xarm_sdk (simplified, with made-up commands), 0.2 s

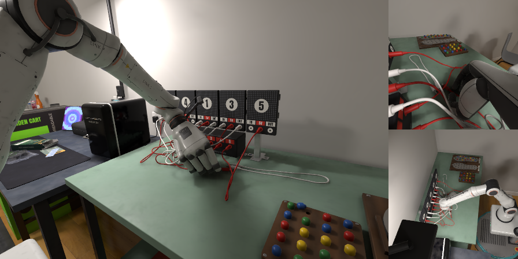R 633 -96 788, 36 -34 -87, -69 -72 0, 2, tips 24 49 155, 26 85 157, 8 61 105, -14 57 94, -30 55 84. Base. Camera 131 -386 1097, 77 58 -28, 59 -81 -6
arm.set_servo_cartesian([633.4, -96.0, 787.5, -179.9, -29.8, -43.8])
arm.set_gripper_position(15)
arm.move_thumb(24.4, 49.3, 154.9)
arm.move_index(25.5, 84.6, 157.0)
arm.move_middle(8.5, 61.4, 104.9)
arm.move_ring(-14.4, 57.2, 93.9)
arm.move_little(-30.2, 55.4, 84.4)
base.move(0.0, 0.0, 0.0)

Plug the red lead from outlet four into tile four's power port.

arm.set_servo_cartesian([635.2, -98.1, 779.3, -179.9, -29.8, -44.3])
arm.set_gripper_position(12)
arm.move_thumb(24.4, 49.4, 155.5)
arm.move_index(25.4, 84.1, 156.9)
arm.move_middle(8.3, 61.5, 105.1)
arm.move_little(-29.8, 55.5, 84.1)
base.move(-0.1, 0.0, 0.0)
